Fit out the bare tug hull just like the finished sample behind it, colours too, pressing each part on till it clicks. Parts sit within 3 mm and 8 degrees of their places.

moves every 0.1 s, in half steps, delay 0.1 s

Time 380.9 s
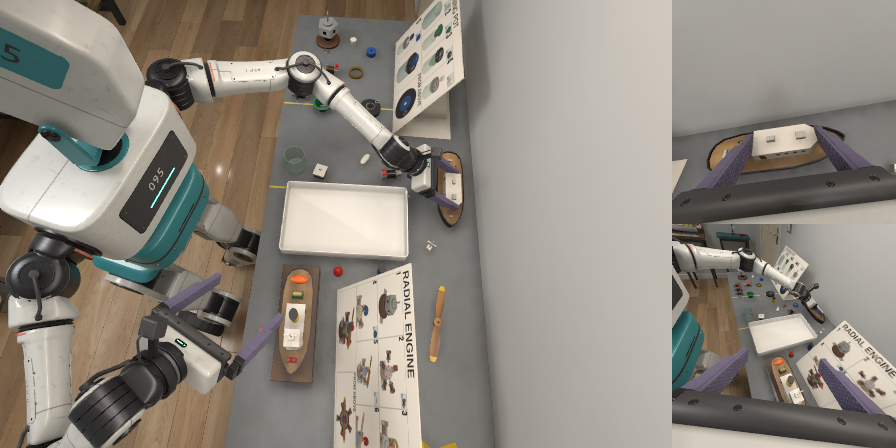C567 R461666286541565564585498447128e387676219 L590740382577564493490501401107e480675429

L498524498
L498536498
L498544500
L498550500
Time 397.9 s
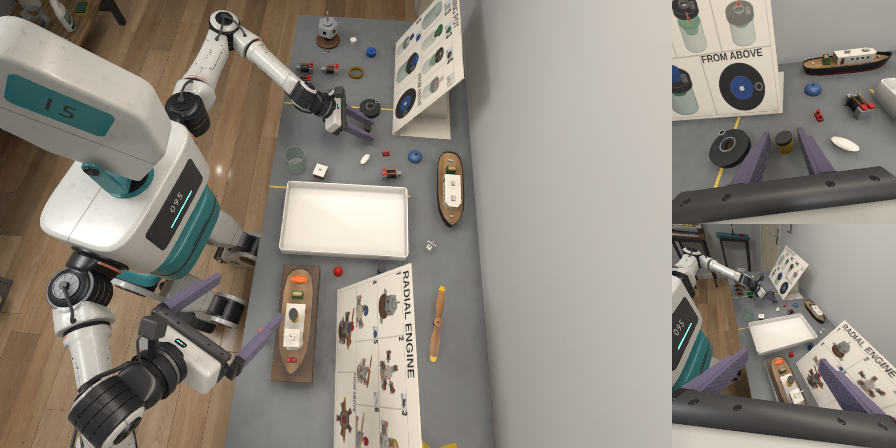C567 R461666286541565564585498447128e401687223 L531747440578562501501500400049e420690485

L500500498
L500500498500500500460
L500500500500500500460
L500500500500500500460
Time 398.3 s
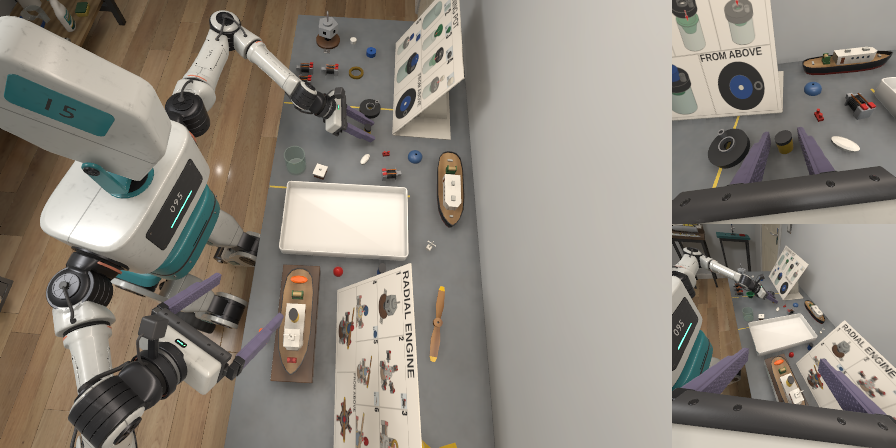C567 R461666286541565564585498447128e401687223 L531747439578562501501500400049e420690485

hold
L500500500500500500463
hold
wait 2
L500498500
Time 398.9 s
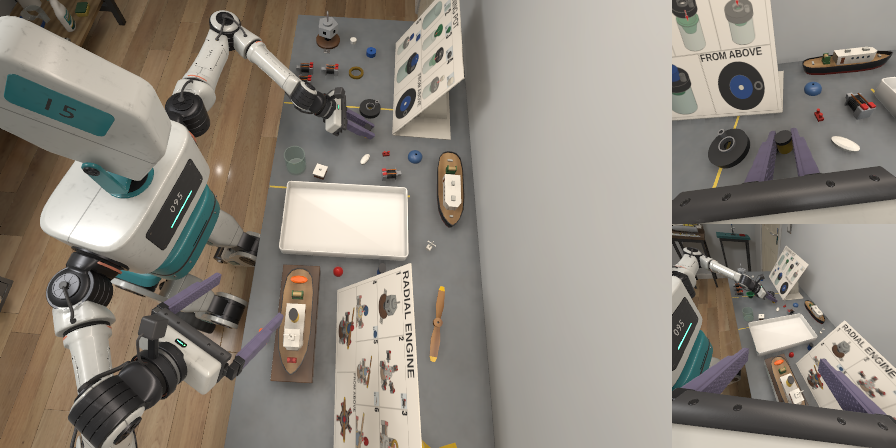C567 R461666286541565564585498447128e401687223 L531747440578562501501500400026e420690485

L498482500
L496466500e490504500
L488456500e484508502
L482456500
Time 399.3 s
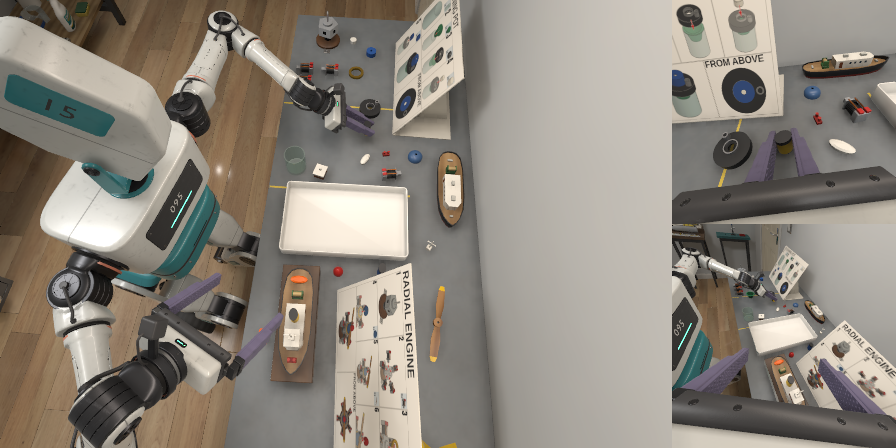C567 R461666286541565564585498447128e401687223 L530742439578562501501500400026e419690485

L486474500
L494492500
hold
hold
L522496484500502500500
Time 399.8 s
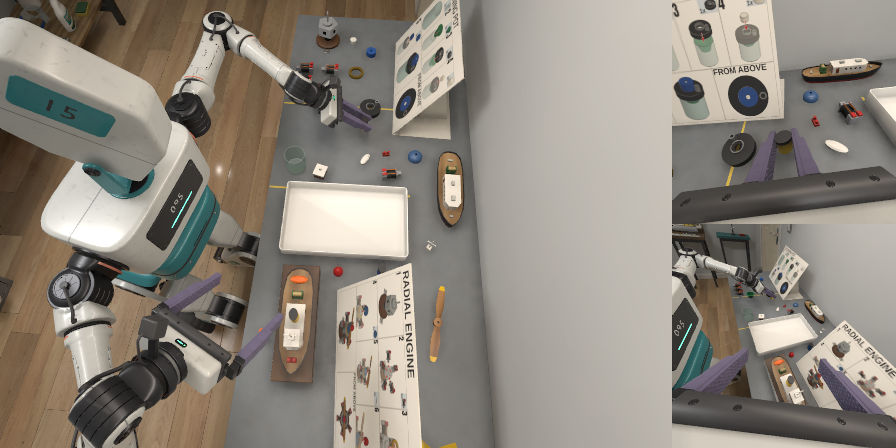C567 R461666286541565564585498447128e401687223 L527737439578562501501500400026e416691485

L544492466500506500500
L558488452500510500500
L566486447500514500500
L572484441500516500500
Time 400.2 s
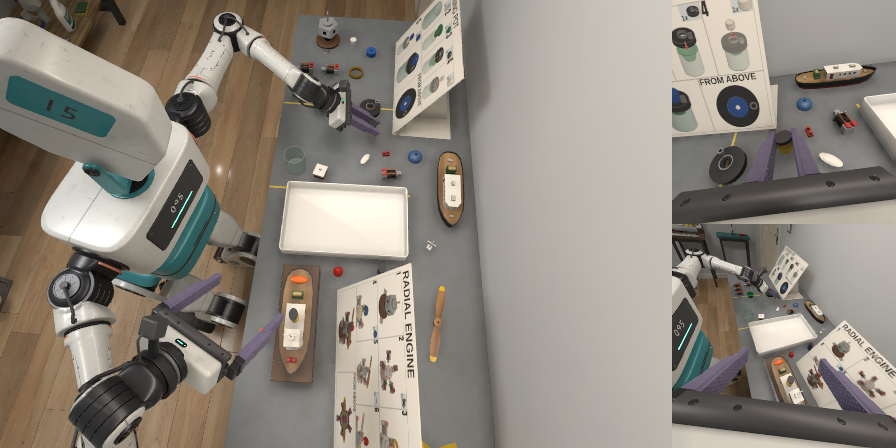C567 R461666286541565564585498447128e401687223 L535736433578562498497500400026e425691483

L576482437500516498500
L578482437500514498500
L579484437500514500500e576492459
Re494498498 L576484437500516500500e572488455
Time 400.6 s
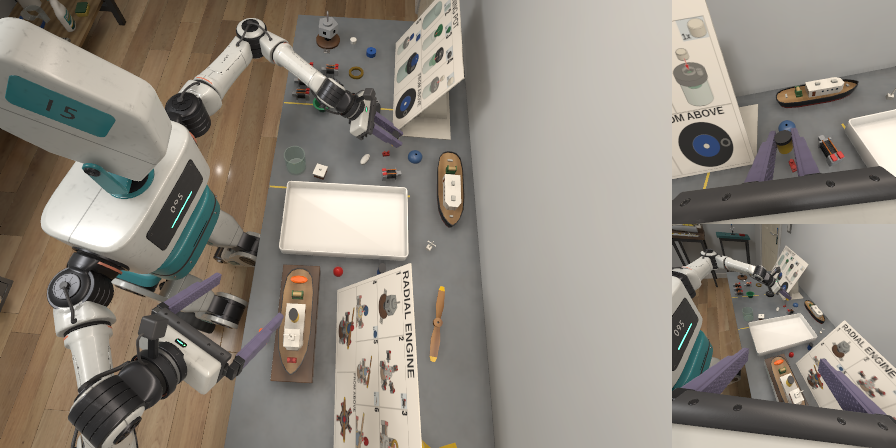C567 R461666286541565564585498447128e401687223 L552732419577562489485500401026e443690476

L578482437500516498500e566486451
L579482437500514498500
L578482437500514498500
L576482437500514498500
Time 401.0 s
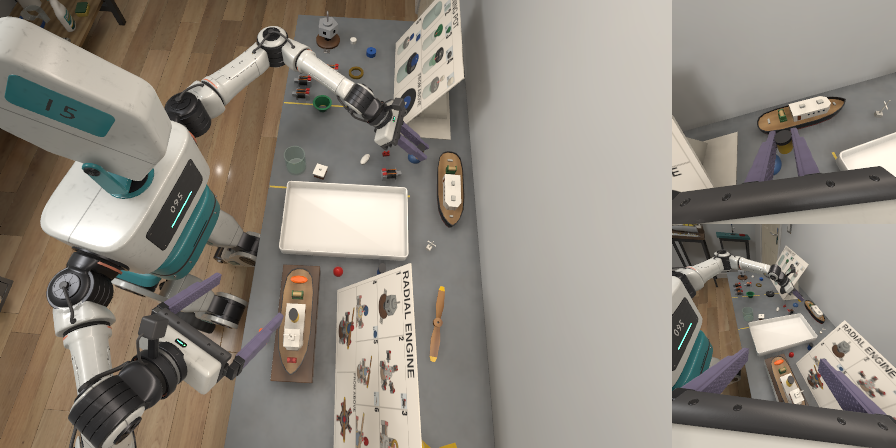C567 R461666286541565564585498447128e401687223 L569729405575563480474500403026e459688465

L576482439500514498500
L570484445500514498500
L560490452500512498500
L542504468500508498500
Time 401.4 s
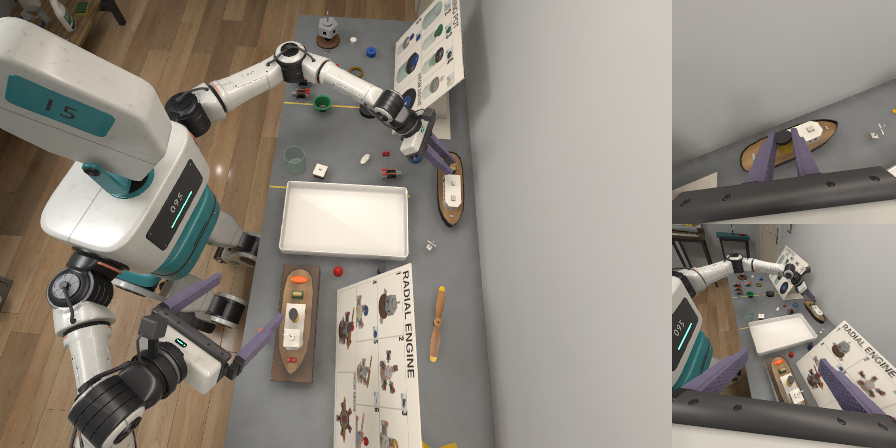C567 R461666286541565564585498447128e401687223 L585725391573562471463500407026e472687449

L526520482
L514522492500502498500
L504518498
L500510502
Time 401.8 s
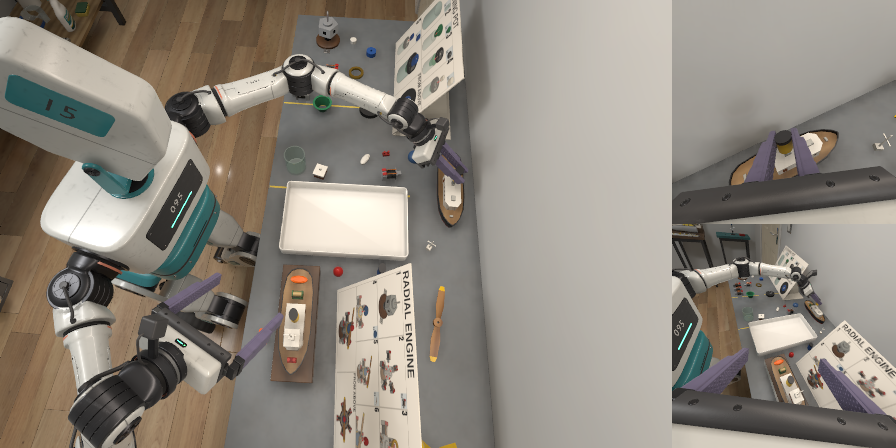C567 R461666286541565564585498447128e401687223 L592728386572562468459500409026e476689441

L500504502
hold
hold
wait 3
L500506500500500502500
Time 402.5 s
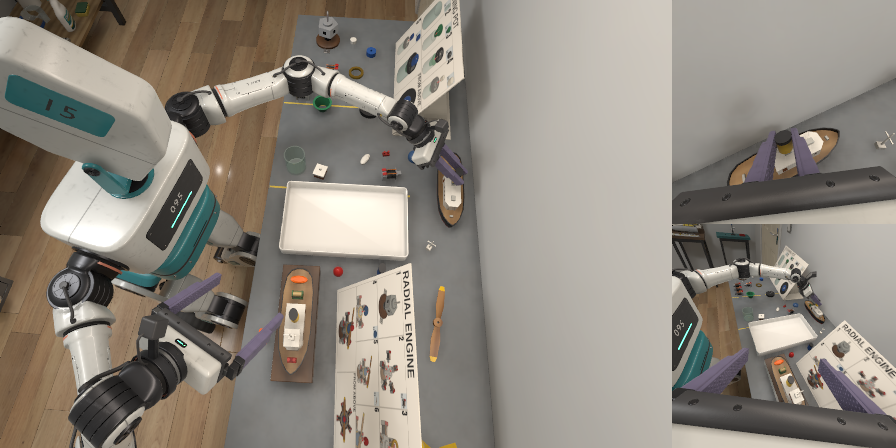C567 R461666286541565564585498447128e401687223 L592729386572562468459501409026e476689441

L502514498
L502518498
L500516500
L500510500
